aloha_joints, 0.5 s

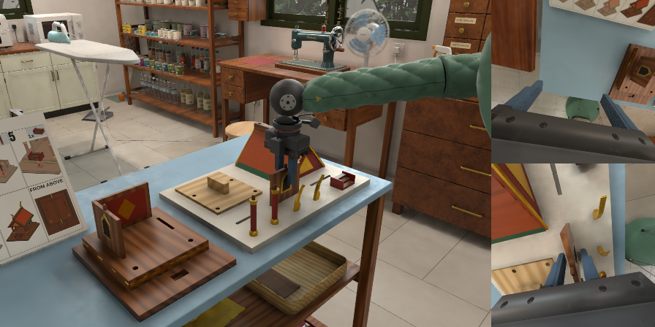R joints 118 61 -120 107 -79 81 -50, 737 -392 82, 0 0 -100, -100 -3 0, 28. L joints 113 54 -94 100 -74 102 -133, 756 324 278, 0 0 -100, 0 -100 0, 110. Torso joints 451. Camera 89 321 548, 68 -61 -41, -67 -74 -1
[1.974, 0.942, -1.632, 1.747, -1.295, 1.784, -2.313, 1.00, 2.067, 1.057, -2.098, 1.874, -1.374, 1.414, -0.865, 0.26, 0.451]

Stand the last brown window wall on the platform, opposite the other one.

[1.973, 0.941, -1.633, 1.747, -1.295, 1.784, -2.314, 1.00, 2.069, 1.057, -2.096, 1.873, -1.372, 1.418, -0.865, 0.00, 0.451]
